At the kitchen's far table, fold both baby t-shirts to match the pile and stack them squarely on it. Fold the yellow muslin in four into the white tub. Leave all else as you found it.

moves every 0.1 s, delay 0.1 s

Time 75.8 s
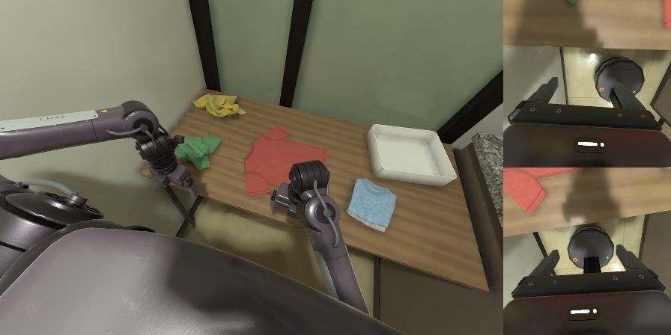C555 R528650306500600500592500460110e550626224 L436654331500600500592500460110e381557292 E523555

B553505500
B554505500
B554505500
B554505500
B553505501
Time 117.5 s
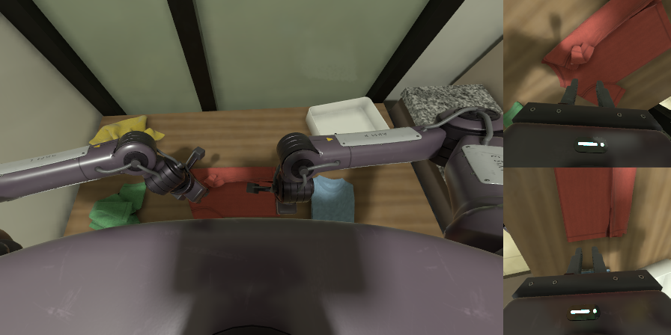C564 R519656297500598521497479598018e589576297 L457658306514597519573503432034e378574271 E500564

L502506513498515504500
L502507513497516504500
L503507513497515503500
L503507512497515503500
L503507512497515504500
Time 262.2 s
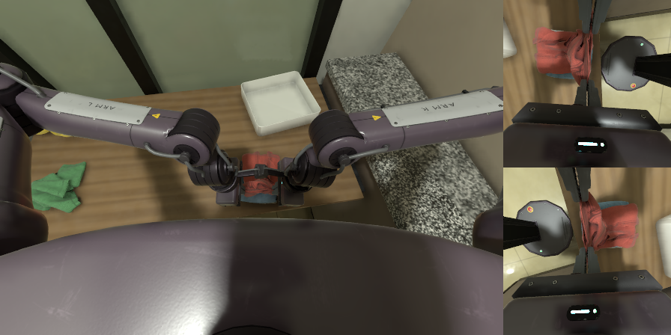C564 R514641297478597514502486599003e599552296 L490642297523597512497513401002e404558302 E500564

hold
hold
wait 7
R500492502 L500492502
R500485505499500500500 L500485505499500500500
R500482508498499500500 L499482507498499500500
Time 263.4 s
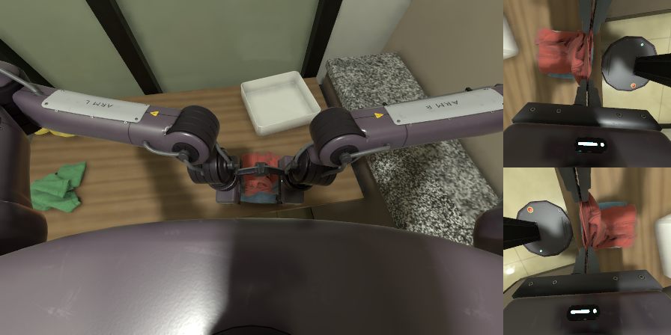C564 R514639298478596514502486599003e599551296 L490639298523597512497513401002e403558302 E500564

R499481509498499500500 L499480509498499500500
R500479510498500500500 L500479511498500500500
R500477512498500500500 L500478512498500500500
R500476513498499500500e501494498 L500477513498499500500e500475500
R499476514498499500500e499485499 L500476514498499500500e500471499
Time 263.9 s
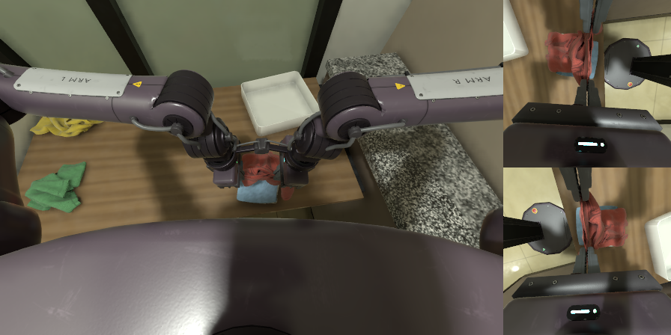C564 R514628304477597509501491600003e601545294 L490628304523597508498509400002e402551302 E500564

R499476514497500500500 L500475515498500500500e500476498
R499476517497500500500 L500475516498500500500e502477498
R500476519 L500476519498500500500e502478498
R500477520498500500500 L500477520497500500500e504484499
R500477519498500500500e493482501 L500477520e504480497
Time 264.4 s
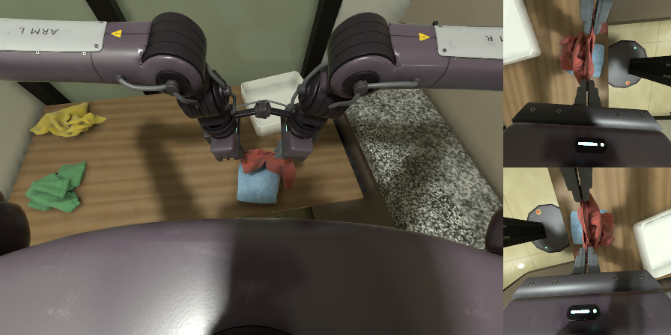C564 R514615314477597505501495600003e600537294 L490615314523597504499505400002e402537301 E500564

R500477520498500500500e492479501 L500477520498500500500e507478497
R499477518498500500500e490484502 L499477518498500500500
R499478517498500500500e490484502 L499478517498500500500
R498478516e490481500 L498479516e506485498
R497479514e489483501 L497479514e506481495
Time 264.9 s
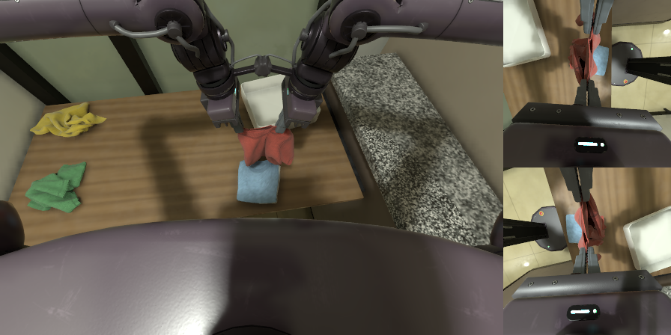C564 R513602326477597500501500600003e596525293 L489602326523597500499500400002e405526299 E500564

R496480512e489487502 L495479512e504483495
R495481510e488486502 L494481510e504484494
R494483509e488484500 L494483509e504484494
R494485507e489487500 L495485508e503488496
R497491503 L497491504
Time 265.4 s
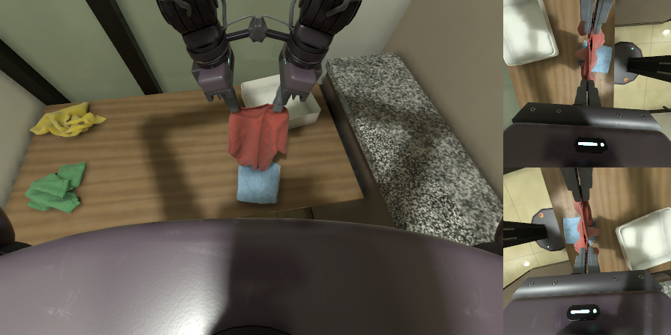C564 R511593332477597500501500600003e591518293 L487592332522597500499500400002e406518296 E500564

R499497500 L499497500
hold
hold
hold
B502504501
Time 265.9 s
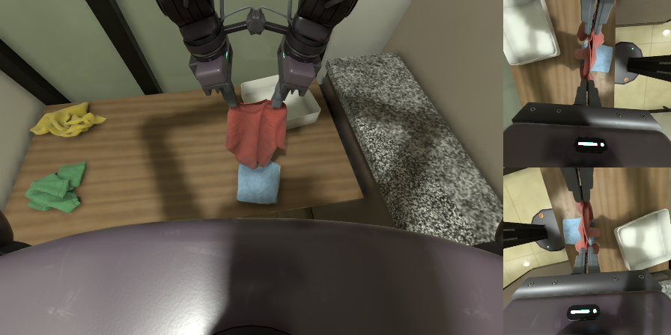C564 R510591332477597500501500600003e590517293 L486591333522597500499500400002e406516295 E500564

B505513502
B510525504
B515536507
B519545509
B522552510
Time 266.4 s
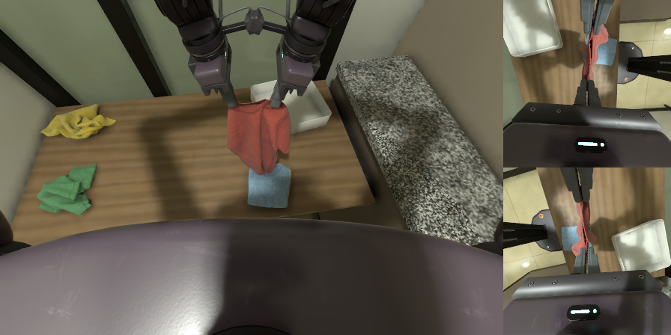C564 R509591333477597501501500600003e588517294 L485591333522598500499500400002e404517295 E500564

B523557510
L501499498500500500500 B524557510
R503498497500500500500 B523556510
B521552509
B519546508
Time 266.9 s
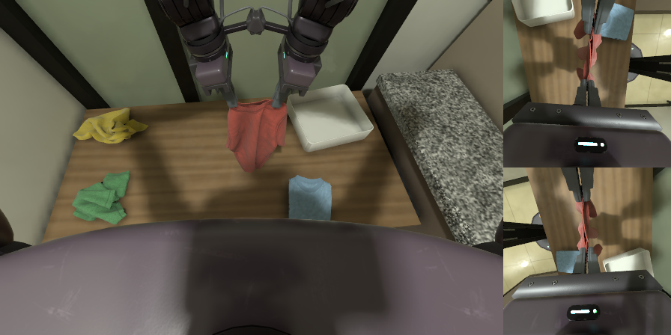C564 R511591332478597500501500600003e594517291 L487591332523597500499500400002e410517294 E500564

B516537507
B512527506
B507516503
hold
hold
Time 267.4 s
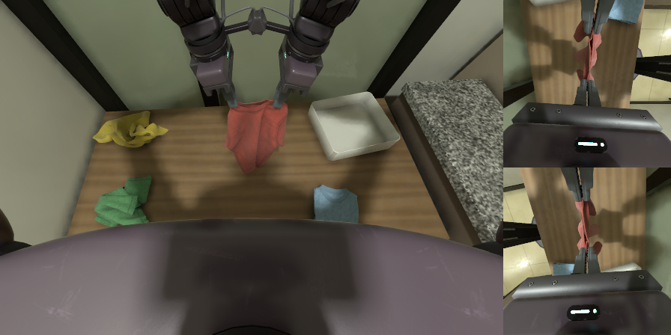C564 R512591332478598500501500600003e593517292 L488591332523597500499500400002e409516294 E500564

hold
R499500499
hold
hold
hold
